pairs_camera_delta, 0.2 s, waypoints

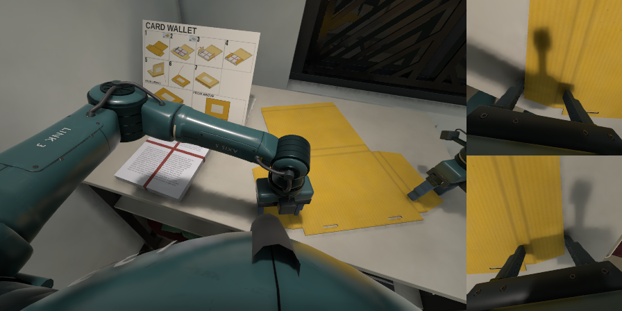R 519 100 535, -7 65 76, 97 -12 19, 78. L 113 139 501, 6 65 75, 100 -7 -2, 78. Base. Head 9 49. Camera 486, 0 -65 -76

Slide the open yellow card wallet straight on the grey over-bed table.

R: position x=-23 y=+37 z=-28 rotation rx=-0.6 ry=+4.7 rz=+7.1 grip=-2 | L: position x=-18 y=-10 z=+11 rotation rx=+0.4 ry=+6.3 rz=+5.9 grip=-2 | base forward=+0 left=+0 turn_left=+0.0 | head pan=+0.2 tilt=-0.1
